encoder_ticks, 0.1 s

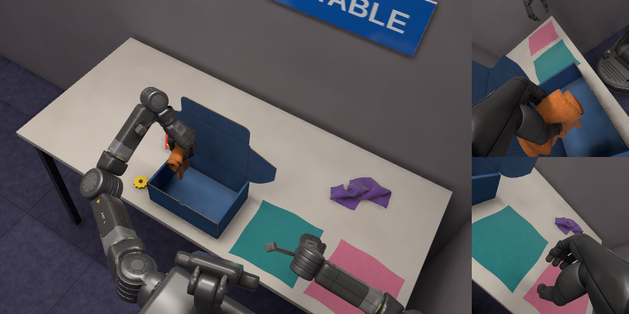R joints 82 41 -70 137 57 -99 77, 376 -96 1003, 0 -1 -100, 98 18 0, 40, tips 15 19 124, 21 74 125, 4 74 125, -12 75 122, -28 77 109. L joints 75 59 -40 74 104 -110 -65, 458 398 1063, -1 7 -100, -6 100 7, 16, tips 16 -27 125, 21 -58 126, 4 -57 126, -12 -51 122, -28 -53 109. Torso joints 282. Base. Camera -252 -183 2297, 52 28 -81, 52 -86 4
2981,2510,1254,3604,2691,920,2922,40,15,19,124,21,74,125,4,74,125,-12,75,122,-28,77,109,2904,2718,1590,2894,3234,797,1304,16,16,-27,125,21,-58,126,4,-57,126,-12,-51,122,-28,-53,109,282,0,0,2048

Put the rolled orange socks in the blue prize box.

2982,2509,1255,3604,2692,919,2922,40,15,19,125,21,75,125,4,75,125,-13,75,122,-27,77,109,2920,2721,1536,2859,3237,820,1256,1,15,-30,124,21,-56,126,4,-56,125,-12,-50,122,-27,-54,109,282,0,0,2048
